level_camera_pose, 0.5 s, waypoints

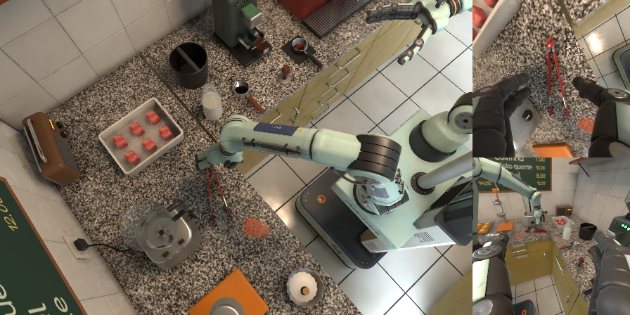R 453 819 669, -90 23 -36, -36 6 93, 152, tips 0 -92 177, 15 90 178, -15 90 178. L -88 1087 340, -28 96 -4, 94 28 17, 79, tips 0 52 176, 15 -50 178, -15 -50 178. Camera 1206, -1 95 32, 100 1 0
R613705417410523464464506593152t500500500i500500500m500500500 L478772335472596496594528517079t500500500i500500500m500500500

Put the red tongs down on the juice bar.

L485760333442581509580556520080
